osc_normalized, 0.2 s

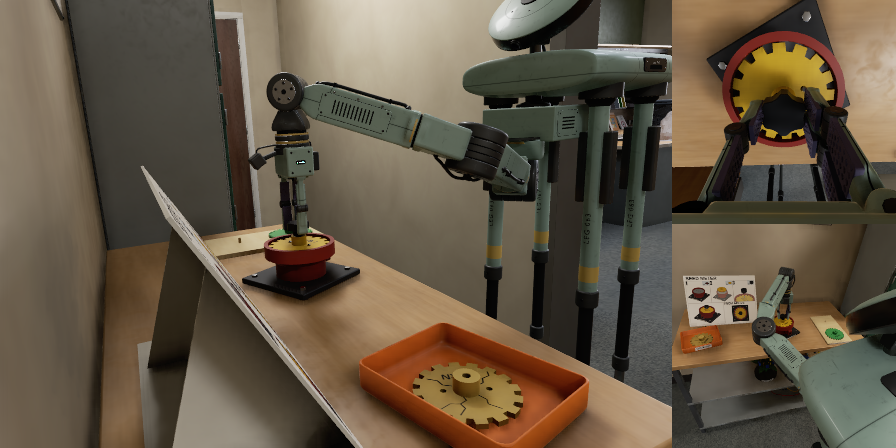R 811 -81 120, 0 -1 -100, -20 -98 0, 39. Camera 1252 691 317, -55 -80 -22, -82 58 -5

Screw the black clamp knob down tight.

[-0.002, 0.003, -0.001, 0.000, 0.000, -0.039, 0.99]
